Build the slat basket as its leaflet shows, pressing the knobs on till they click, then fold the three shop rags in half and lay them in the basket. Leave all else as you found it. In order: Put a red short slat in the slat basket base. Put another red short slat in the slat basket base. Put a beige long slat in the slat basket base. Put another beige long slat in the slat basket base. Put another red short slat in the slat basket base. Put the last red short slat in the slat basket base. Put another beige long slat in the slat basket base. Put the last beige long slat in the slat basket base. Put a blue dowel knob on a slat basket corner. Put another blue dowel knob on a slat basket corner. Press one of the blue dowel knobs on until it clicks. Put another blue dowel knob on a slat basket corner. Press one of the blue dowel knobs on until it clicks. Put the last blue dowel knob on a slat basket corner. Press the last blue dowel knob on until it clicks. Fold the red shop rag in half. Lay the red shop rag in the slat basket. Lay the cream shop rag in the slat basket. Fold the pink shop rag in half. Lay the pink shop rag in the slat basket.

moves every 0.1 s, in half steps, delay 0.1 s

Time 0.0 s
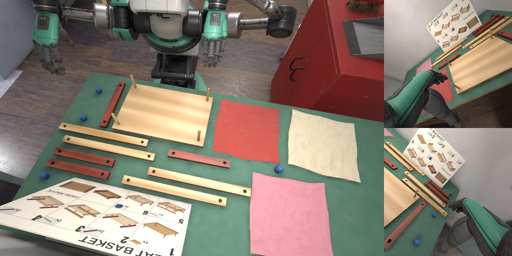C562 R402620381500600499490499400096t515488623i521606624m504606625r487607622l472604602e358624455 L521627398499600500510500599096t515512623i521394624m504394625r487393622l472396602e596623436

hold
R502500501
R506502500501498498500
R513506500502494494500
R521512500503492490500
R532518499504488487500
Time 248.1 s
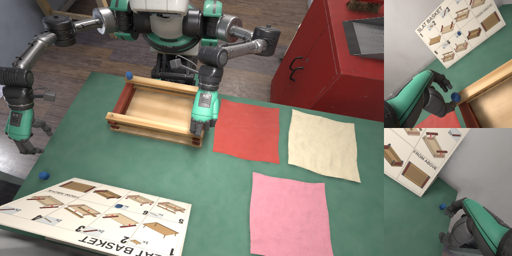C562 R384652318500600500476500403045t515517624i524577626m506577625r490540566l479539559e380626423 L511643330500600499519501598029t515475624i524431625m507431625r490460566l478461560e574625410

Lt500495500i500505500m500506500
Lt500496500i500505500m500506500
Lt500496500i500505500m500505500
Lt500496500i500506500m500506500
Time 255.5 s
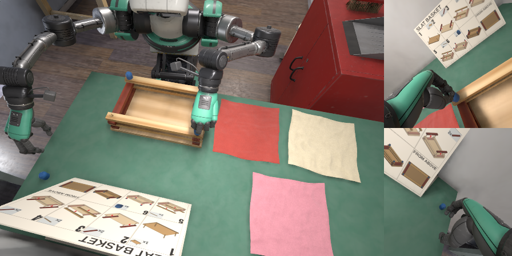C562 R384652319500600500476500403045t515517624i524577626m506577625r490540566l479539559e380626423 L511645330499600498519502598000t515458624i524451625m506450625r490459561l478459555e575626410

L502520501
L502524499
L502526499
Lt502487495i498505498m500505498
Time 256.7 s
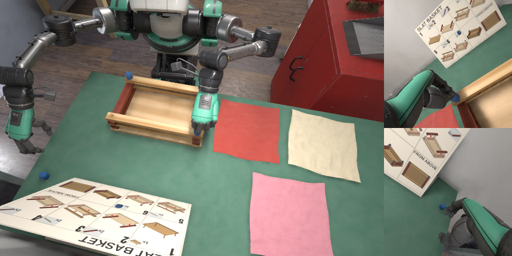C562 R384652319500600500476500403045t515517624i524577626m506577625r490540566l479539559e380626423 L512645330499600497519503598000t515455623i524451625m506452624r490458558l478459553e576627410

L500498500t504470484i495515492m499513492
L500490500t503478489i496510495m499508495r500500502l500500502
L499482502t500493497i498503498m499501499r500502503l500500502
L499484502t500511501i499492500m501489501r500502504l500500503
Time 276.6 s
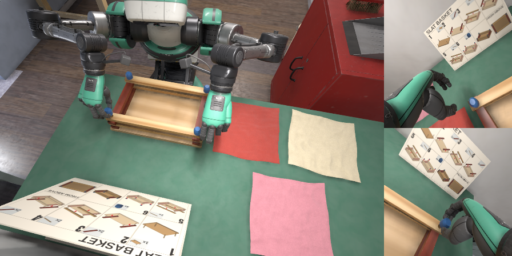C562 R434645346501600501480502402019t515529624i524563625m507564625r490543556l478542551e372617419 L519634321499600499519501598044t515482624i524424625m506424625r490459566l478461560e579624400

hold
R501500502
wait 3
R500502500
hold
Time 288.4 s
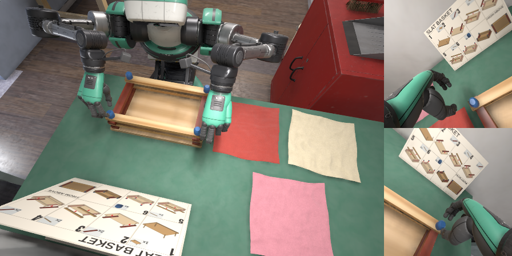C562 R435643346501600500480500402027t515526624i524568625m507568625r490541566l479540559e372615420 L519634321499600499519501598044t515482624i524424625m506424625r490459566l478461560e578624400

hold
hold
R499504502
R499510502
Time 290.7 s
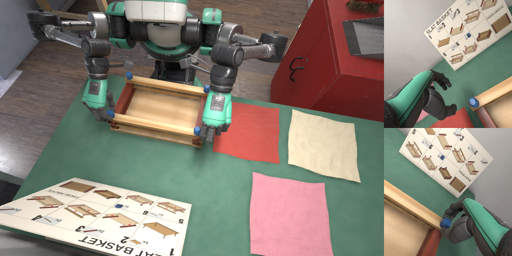C562 R435650346501600500480500402020t515528624i524563626m506564625r490541565l478540559e371618420 L519634321499600499519501598044t515482624i524424625m506424625r490459566l478461560e579624400

Rr500500497
Rt500505499r500500497l501501498
Rl500500498
hold
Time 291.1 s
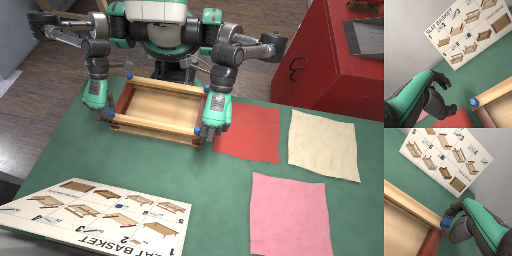C562 R435650346501600500480500402019t515529624i524563626m506564625r490541561l479540555e371618420 L519634321499600499519501598044t515482624i524424625m506424625r490459566l478461560e579624400

Rr500501498l500500498
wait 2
R499498502
R499496502
R499494502
R499492502
R499492502
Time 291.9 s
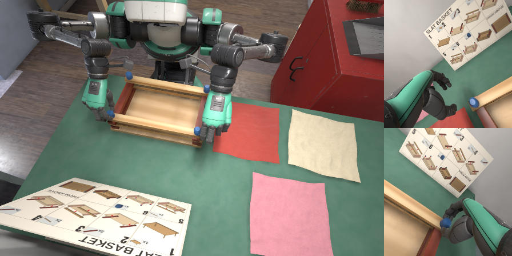C562 R435650346500600501480501402019t516529624i524563626m506564625r490542559l479540553e371618420 L519634321499600499519501598044t515482624i524424625m506424625r490459566l478461560e578624400

R499490502
R499490502
hold
R499494502
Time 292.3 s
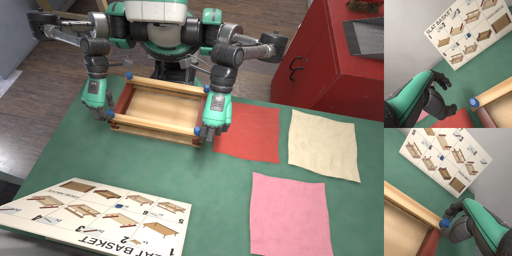C562 R434649346501600500480501402020t516529624i524564626m506564625r490542559l479540553e371618420 L519634321499600499519501598044t515482624i524424625m506424625r490459566l478461560e578624400

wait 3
Rt500503499i500497499m500499499
Rt500499500i500499500m500499500
Ri500501500m500501500
Rt500498500i500502500m500502500
Rt500498500i500502500m500503500
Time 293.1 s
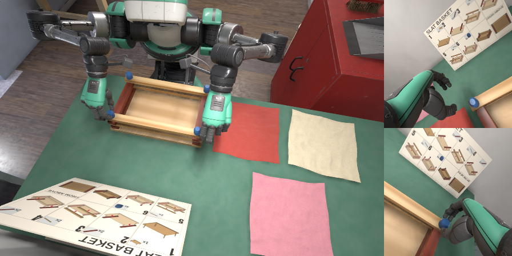C562 R434648346501600500480500402023t515527624i525566626m506566625r490542559l479540553e371618420 L519634321499600499519501598044t515482624i524424625m506424625r490459566l478461560e578624400

Rt500497500i500502500m500503500
Rt500499500m500501500
Ri499503500r500500502l500500502
Rt500497500i499504499m500503500r500498503l500500503
Rr500498504l500500503
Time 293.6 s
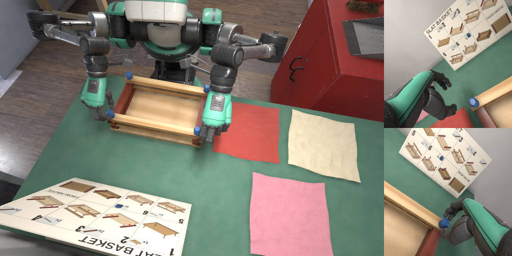C562 R434648346501600500480500402028t515525624i524568626m506568625r490541560l479540554e371618420 L519634321499600499519501598044t515482624i524424625m506424625r490459566l478461560e578624400

Rr500498503l500500503
Rt500499500r500500502
Rt500497500i500503500m500503500r500500502l500500502
hold
R500492500t500495500i500505500m500505500r500500502
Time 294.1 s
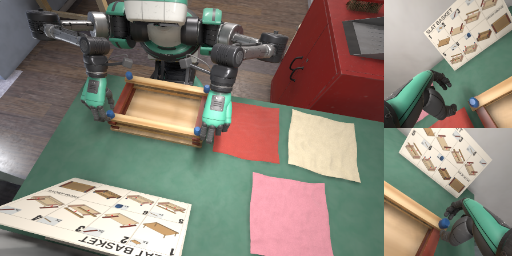C562 R434648346501600500480500402034t515522624i524572625m506571625r491540564l478540558e371618420 L519634321499600499519501598044t515482624i524424625m506424625r490459566l478461560e579624400

R500486500r500501501l501499501 L501498504
R501476502t500495500i500504500m500504500 L501498511500502500500t500501500i500499500
R503470503m500503500 L502500520500504500500
R510466503500498500500t500498500 L504500528500504500500m500499500
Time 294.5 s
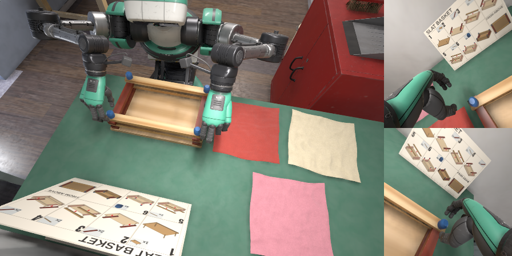C562 R434646346501600500480501402044t515517624i524577625m506577625r491540566l479539559e371617420 L519634322499600499520501598044t515482624i524424625m506424625r490459566l478461560e579624400

R522470505500496500500e516480496 L506500535500506500500
R535474509500496500500 L507500540500508500500t501501500i500499500
R550480513500494500500 L507500544500508500500
R562486517500492500500 L507500546502508501500m500499500
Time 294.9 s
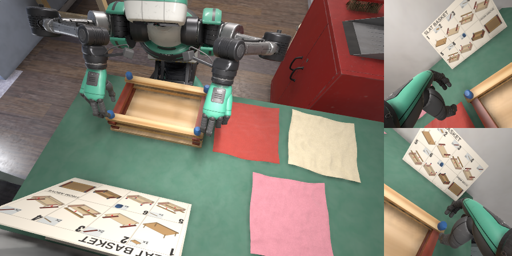C562 R439640347501600500482500402048t515515624i524578625m506579625r491540566l479539560e374614419 L520634329500600498524502597045t515483624i524423625m506423625r490459566l478461560e583625404

R568488517500492500500 L505498544502508501500
R570490517500492500500e539478483 L505500544502508499500t500501500
R572490518500492500500e541478483 L505500544501508498500
R572488518498492499500e541480483 L506500542500508500500
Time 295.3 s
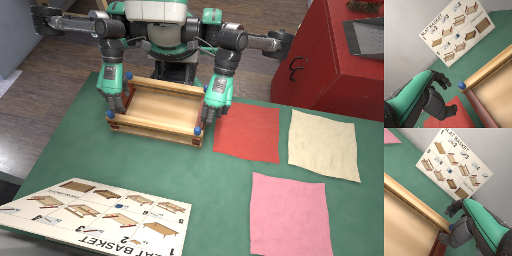C562 R452637351500600501487501401048t515515624i524578625m506579625r491540566l479539560e381610415 L521635338500600499529501596047t515484624i524422625m506422625r490459566l478461560e588627408

R572488518498490499500e543482482 L505498537500506500500
R566490516500490500500e540484485 L504500528502504501500
R558494516501492498500 L500500519502504501500
R545494512 L501500509
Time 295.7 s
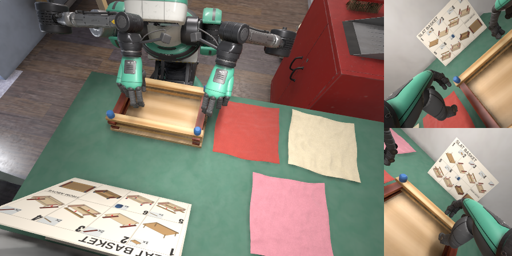C562 R467635355500600500494500400048t515515624i524578625m506579625r491540566l479539560e390606411 L522635346500600499533501594047t515484624i524422625m506422625r490459566l478461560e591629412

R529494507500496500500 L501498504
R517496505
hold
hold
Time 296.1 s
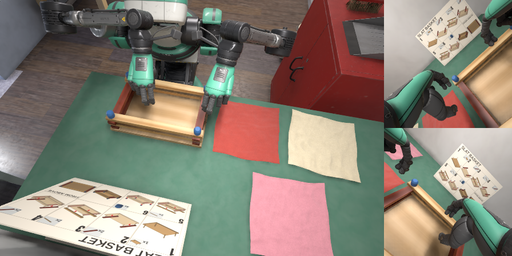C562 R474635357500600500497501400048t515515624i524578625m506579625r491540566l479539560e395605410 L522635347500600499534501594047t515484624i524422625m506422625r490459566l478461560e592629413

hold
B500503500
B500511500
B500523500
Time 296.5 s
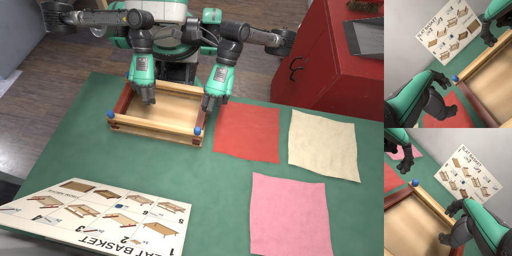C562 R474635357501600500497500400048t515515624i524578625m506579625r491540566l479539560e396605410 L522634347500600500534501594047t515484624i524422625m506422625r490459566l478461560e592629413

B500536500
B500546501
B501554501
B501560501
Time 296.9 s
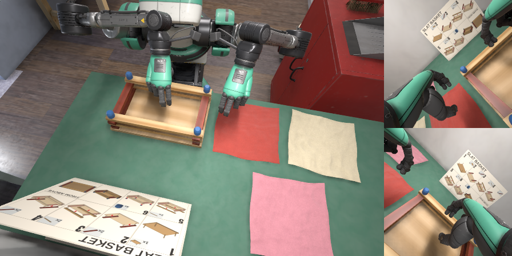C562 R490635355500600500497500400048t515515624i524578625m506579625r491540566l479539560e409605408 L539635345500600500534501594047t515484624i524422625m506422625r490459566l478461560e605629411

B501564500
B500564500
R502498501 B500562500
B500557501
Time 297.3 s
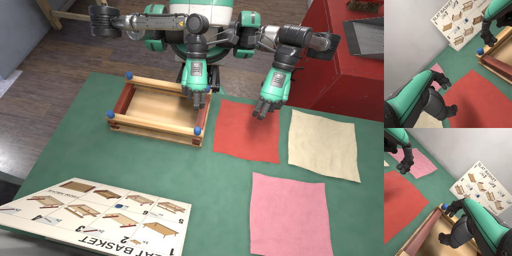C562 R517635352500600501497501400048t515515624i524578625m506579625r491540566l479539560e435605405 L565635342499600500534501594047t515484624i524422625m506422625r490459566l478461560e631629408

B500550501
B500540501
B501529500
B501517500
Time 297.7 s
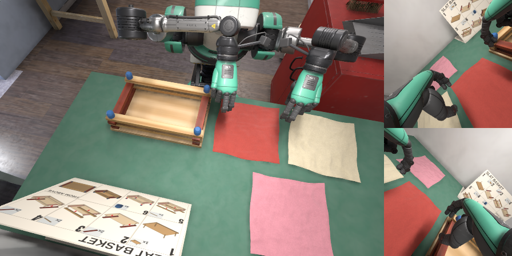C562 R537635350500600501498501400048t515515624i524578625m506579625r491540566l479539560e456605403 L586635340499600500534501594047t515484624i524422625m506422625r490459566l478461560e652629407

hold
hold
hold
hold
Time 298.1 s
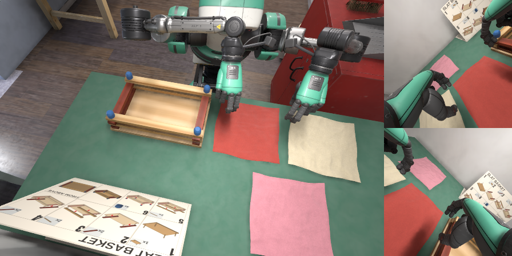C562 R539635350500600501497501400048t515515624i524578625m506579625r491540566l479539560e461605402 L587635340500600500534501594047t515484624i524422625m506422625r490459566l478461560e657629406

hold
hold
hold
hold
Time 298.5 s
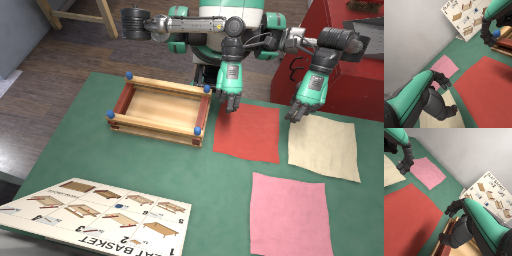C562 R539635349500600501498501400048t515515624i524578625m506579625r491540566l479539560e461605402 L588635340500600500534501594047t515484624i524422625m506422625r490459566l478461560e657629406

R500500500 L500500500
R500502500 L500502500
Re499488504 L500504500e504488507
R500502500e498478508 Le506478514
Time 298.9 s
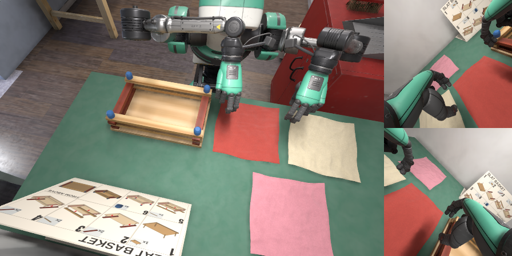C562 R539635349500600501498501400048t515515624i524578625m506579625r491540566l479539560e461605402 L587635340500600500534501594047t515484624i524422625m506422625r490459566l478461560e657629406

Re497470510 Le507468519
Re496472507 Le507468519
R498504499e497466510 Le506464521
Re499464510 Le506462521
